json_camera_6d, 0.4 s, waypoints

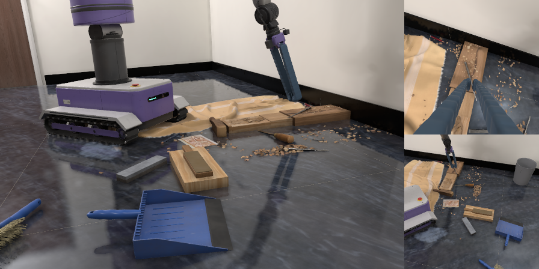R 449 -189 1685, 38 89 26, 35 12 -93, 7. Camera 472, -6 -95 -29
{"arm": {"position": [0.449, -0.189, 1.685], "rotation": [0.856, -0.442, 0.268, 0.354, 0.124, -0.927], "gripper": 0.007}}

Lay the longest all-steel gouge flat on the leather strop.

{"arm": {"position": [0.475, -0.195, 1.705], "rotation": [0.808, -0.495, 0.318, 0.416, 0.098, -0.904], "gripper": 0.009}}
